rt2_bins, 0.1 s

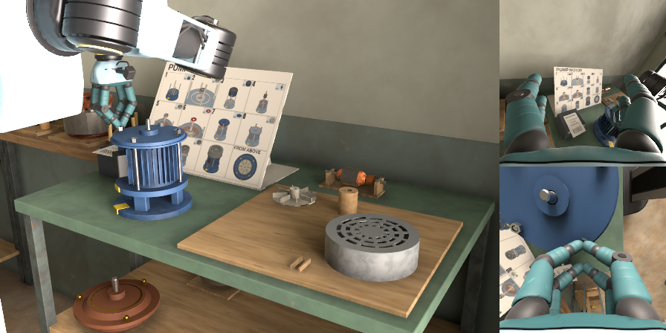R 385 97 191, 0 0 -100, -97 24 0, 0, tips 20 -6 130, 19 7 130, -19 5 130, -19 -5 130. L 412 367 403, 80 -60 -7, -55 -77 31, 112, tips 19 66 131, 19 -66 131, -19 -66 131, -19 66 131. Base. Camera -441 -784 472, 80 51 -32, 54 -84 -1

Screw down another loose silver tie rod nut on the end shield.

0 130 126 128 127 128 87 255 128 128 128 128 128 128 128 128 128 128 128 128 128 128 128 128 128 128 0 128 128 128 128 128 128 128 128 128 128 128 128 128 128 128
